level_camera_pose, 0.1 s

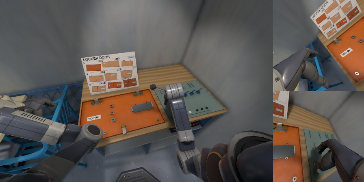R 195 537 417, 0 100 0, 41 0 91, 31, tips 15 24 125, 23 70 126, 6 70 125, -10 41 66, -22 39 60. L -424 445 260, 0 100 0, 19 0 -98, 96, tips 15 12 123, 21 -106 124, 4 -106 125, -13 -107 122, -28 -104 102. Base. Camera 667, 0 73 68, 100 0 0
R549634354500600500541500591031t500500500i500500500m500500500r500500500l500500500 L394611315500600500519500402096t500500500i500500500m500500500r500500500l500500500 B500500500

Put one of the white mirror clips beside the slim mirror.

R553634353500600500554499584025t500506498i500498499m500496499r500500499l501500499
